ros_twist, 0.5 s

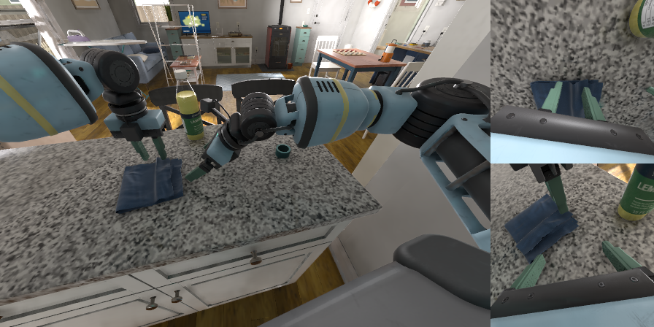R 562 -17 952, 37 62 -69, 86 -51 1, 109. L 621 102 957, 0 0 -100, -25 -97 0, 38. Camera 212 -27 1252, 69 -23 -69, -32 -95 0

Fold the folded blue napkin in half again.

right_twist: {linear: {x: 0.000, y: 0.000, z: 0.000}, angular: {x: 0.00, y: 0.00, z: 0.00}}
right_gripper: {position: 0.110}
left_twist: {linear: {x: -0.005, y: -0.005, z: -0.017}, angular: {x: 0.08, y: -0.03, z: 0.00}}
left_gripper: {position: 0.032}
